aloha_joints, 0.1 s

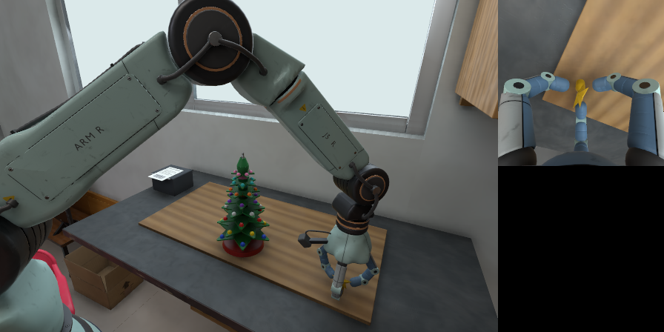R joints 34 40 89 6 45 -47, 442 -314 29, -1 1 -100, 99 14 -1, 37, tips 0 -27 133, 23 13 133, -23 13 132. Torso joints 278. Base. Camera -35 -435 482, 73 58 -36, 62 -78 0
[0.598, 0.702, 1.559, 0.108, 0.785, -0.813, 0.26, 0.000, -0.027, 0.133, 0.023, 0.013, 0.133, -0.023, 0.013, 0.132, 0.278, 0.000, 0.000, 0.000]

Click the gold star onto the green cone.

[0.596, 0.727, 1.561, 0.111, 0.755, -0.815, 0.26, 0.000, -0.027, 0.133, 0.023, 0.014, 0.133, -0.023, 0.013, 0.132, 0.278, 0.000, 0.000, 0.000]
